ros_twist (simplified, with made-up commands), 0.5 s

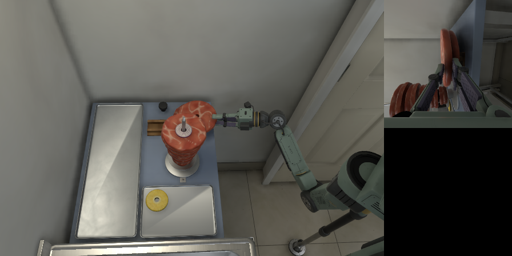R 753 -45 58, 81 55 -20, -17 -11 -98, 17. Base. Camera 388 591 1089, 33 -43 -84, -75 -66 4

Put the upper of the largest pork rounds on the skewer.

twist: {linear: {x: 0.003, y: 0.002, z: 0.066}, angular: {x: 0.00, y: 0.00, z: 0.00}}
gripper: {position: 0.011}
cmd_vel: {linear: {x: 0.000, y: 0.000}, angular: {z: 0.000}}
